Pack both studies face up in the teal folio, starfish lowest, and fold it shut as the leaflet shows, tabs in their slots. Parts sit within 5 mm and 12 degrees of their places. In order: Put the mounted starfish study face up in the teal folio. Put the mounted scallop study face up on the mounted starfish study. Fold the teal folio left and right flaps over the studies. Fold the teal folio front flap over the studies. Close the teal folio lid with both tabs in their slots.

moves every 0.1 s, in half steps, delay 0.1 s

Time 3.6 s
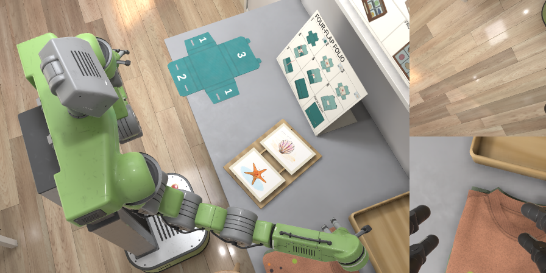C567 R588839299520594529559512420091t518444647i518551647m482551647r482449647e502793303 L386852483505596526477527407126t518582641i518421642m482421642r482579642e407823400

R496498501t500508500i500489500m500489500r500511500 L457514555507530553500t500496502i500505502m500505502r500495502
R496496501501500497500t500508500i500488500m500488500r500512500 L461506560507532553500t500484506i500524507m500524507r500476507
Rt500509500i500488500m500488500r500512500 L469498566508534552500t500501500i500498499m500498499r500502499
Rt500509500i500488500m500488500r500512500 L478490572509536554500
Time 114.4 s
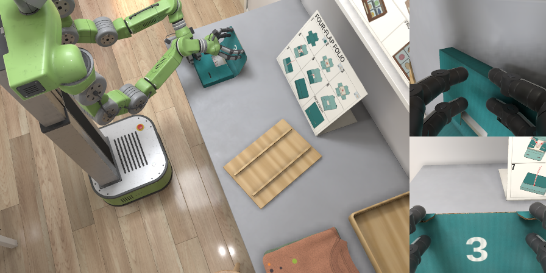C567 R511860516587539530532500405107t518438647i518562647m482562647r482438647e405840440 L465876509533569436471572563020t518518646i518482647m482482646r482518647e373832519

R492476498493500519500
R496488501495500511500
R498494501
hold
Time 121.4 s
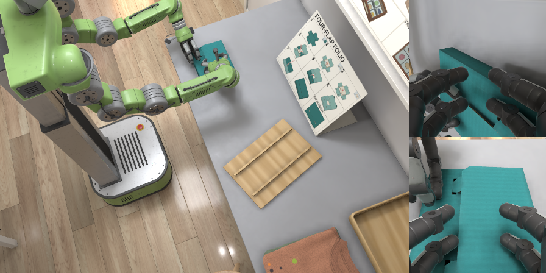C567 R487875503476564573595499532045t518469647i518530647m482533647r482470646e429828432 L465876509534569436471572563020t518518646i518482647m482482646r482518647e373832519

R512498504493504519500
R518500505496506505500m500496500
R519500504502508492500
R515500504503508486500m500501501
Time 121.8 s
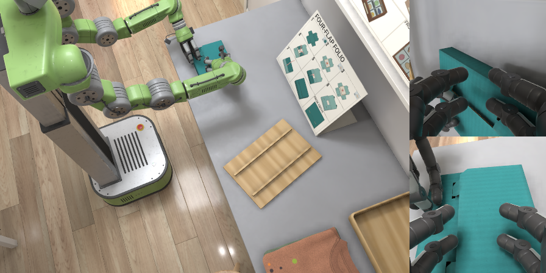C567 R489874504470564571595512530045t518469647i518530647m482528646r482470646e436823434 L465876509534569436471572563020t518518646i518482647m482482646r482517647e373832519

R509500503504506488500m500503501 L493518497
R505500504502504492500m500503500
R502500503502502496500
Rm500502500
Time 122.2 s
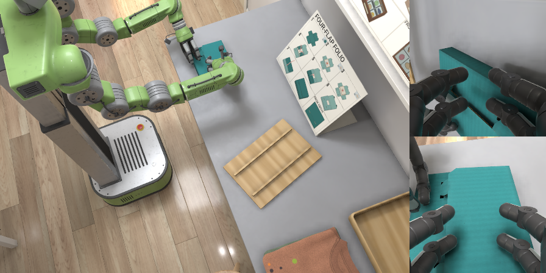C567 R491874504478565573597504526045t518469647i518530647m482529647r482468646e433826433 L465876509534569436471572563020t518518646i518482647m482482646r482517647e373832519

Lr500521503
hold
R500502500499500503500
R503502501497500507500r500501501
R504504502497500509500
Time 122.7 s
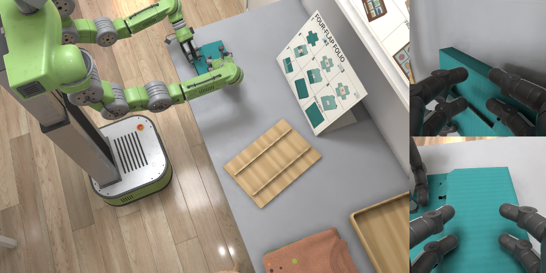C567 R491874505478564573597504526045t518469647i518530647m482531647r482469646e433826433 L465876509534569436471572563020t518518646i518482647m482482646r482517647e373832519

R504504502497500509500 Lr500522503
R504504502497500507500r500501500
hold
Rr500500499
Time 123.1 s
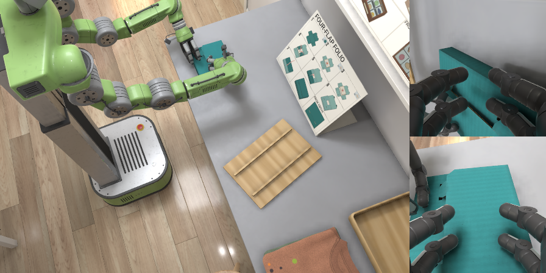C567 R492874505474564572596510525045t518469647i518530647m482530646r482469647e437823435 L465876509534569436471572563020t518518646i518482647m482482646r482517647e373832519

R500502500
Rm500502501r500499500
Rm500503501
hold
R500504500502500499500
R497504499502500496500m500504501
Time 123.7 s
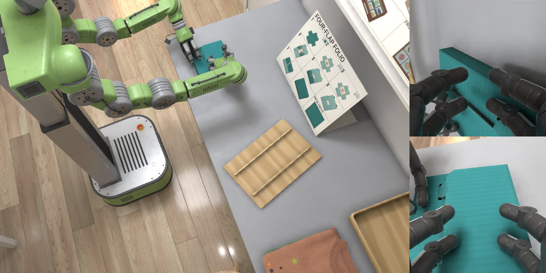C567 R492874505474564572596510526045t518469647i518530647m482529646r482469647e437823435 L465876509534569436471572563020t518518646i518482647m482482646r482517647e373832519

R494504499501500494500
R494504499m500505501
R494502499
R494502499
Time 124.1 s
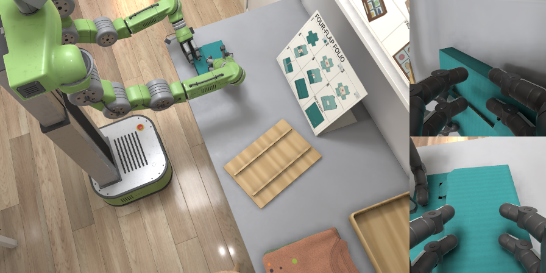C567 R492874505476564573596507526045t518469647i518530647m482531647r482469647e435824434 L465876509534569436471572563020t518518646i518482647m482482646r482517647e373832519

R494502499500500500500 Lr500522503
R494502499
Rm500501500
Rm500499500
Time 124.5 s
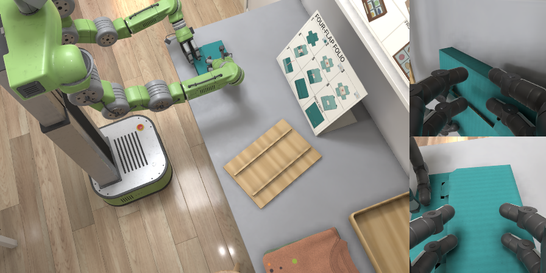C567 R491874504476564573596507526045t518469647i518530647m482534647r482469647e434825434 L465876509534569436471572563020t518518646i518482647m482482646r482517647e373832519

hold
Rm500498500
Rt500499500i500502500r500499500
R501502502501502497500t500493500i500507500m500504499r500493500
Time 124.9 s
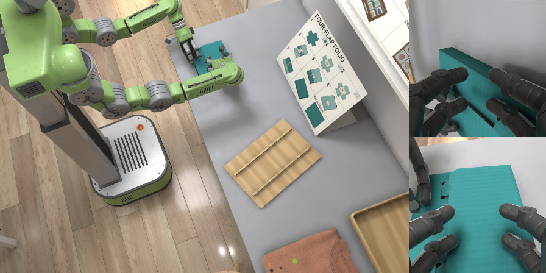C567 R491874504476564573596507526045t518469647i518531647m482534647r482469647e434825434 L465876509534569436471572563020t518518646i518482647m482482646r482517647e373832519

R504500507503504491500t500488500i500513500m500512499r500488500
R508498509504506488500t500486500i500515500m500517499r500483500
R508498509504506488500m500511500r500484500
R509500511502506492500m500504500r500486499 Lr500522503
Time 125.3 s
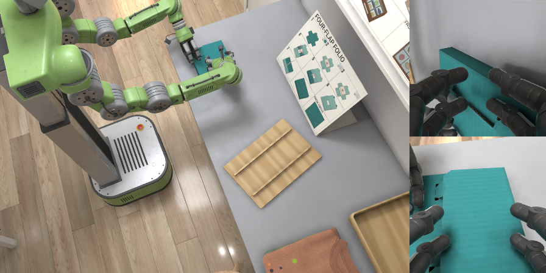C567 R492874505482564574597501523073t518456647i518544647m482546646r482458647e432827433 L465876509534569436471572563020t518518646i518482647m482482646r482518647e373832519

R509502511502506496500r500490499
R512504511502506499500m500499500
R512504511502506499500
R512502511501506497500r500500501
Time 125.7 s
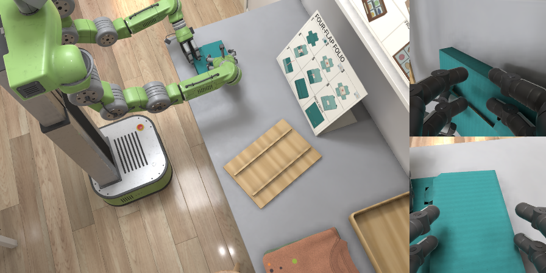C567 R495874507486564576598498519078t518453647i518547647m482548646r482445645e431827433 L465876509534569436471572563020t518518646i518482647m482482646r482518647e373832519

R512502511500506500500r500503501
R512504511499506503500r500506501
R514506510498506504500r500508501
R513508508495504511500r500508501
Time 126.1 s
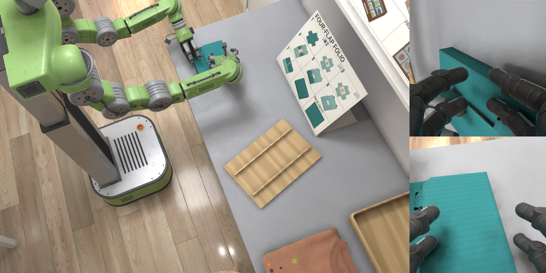C567 R497874509488564576599500516078t518453647i518547647m482548646r482445646e433826435 L465876509534569436471572563020t518518646i518482647m482482646r482518647e373832519

R509510506493502519500r500508501
R507510503493502522500r500508501
R504510502492502520500r500507500
R501508502494500513500
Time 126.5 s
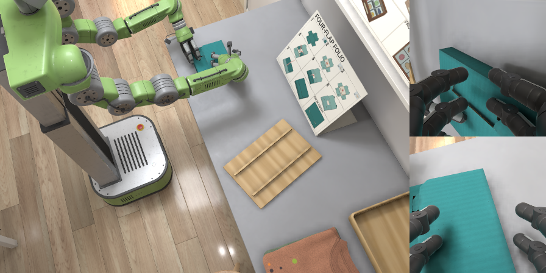C567 R499876510481565573598514514078t518453647i518547647m482548646r482452647e440821437 L465876509534569436471572563020t518518646i518482647m482482646r482518647e373832519

Rr500505500
hold
Rr500503501
Lr500521502
R499502498500500500500r500502500
R493502497
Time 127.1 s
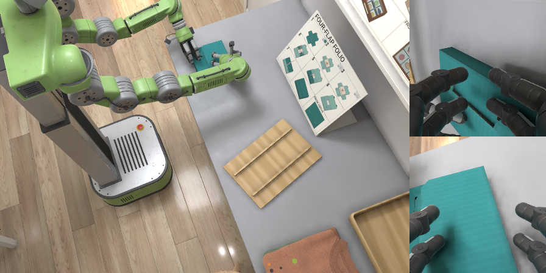C567 R499877510477566572597519514078t518453647i518547647m482548646r482454647e443818438 L465876509534569436471572563020t518518646i518482647m482482646r482518647e373832519

R491502497498500501500r500501500
R488502496498500501500 Lr500522503
R488502496r500498500
R488502496500500500500r500496500
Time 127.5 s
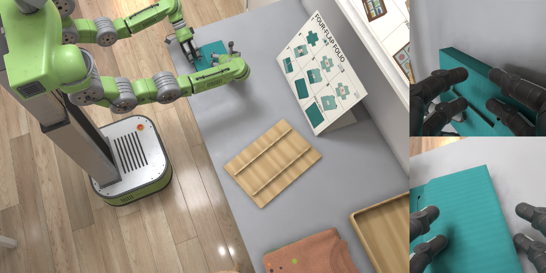C567 R497877510477566572597520513078t518453647i518547647m482548646r482457647e442819438 L465876509534569436471572563020t518518646i518482647m482482646r482517647e373832519

R488502496
R488502496r500495500
R489502498499500503500m500496500r500496500
R489500498r500497500 Lr500523503
